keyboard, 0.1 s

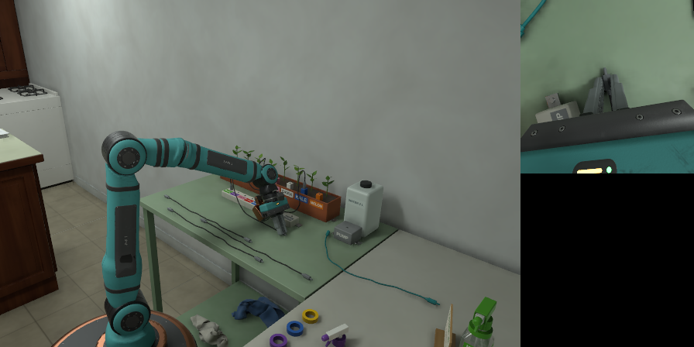R 95 799 1396, 32 87 -38, -77 0 -64, 12. Base. Camera 816, 0 37 93, 100 -1 0

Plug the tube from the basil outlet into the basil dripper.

> a1 r3 w2 x12
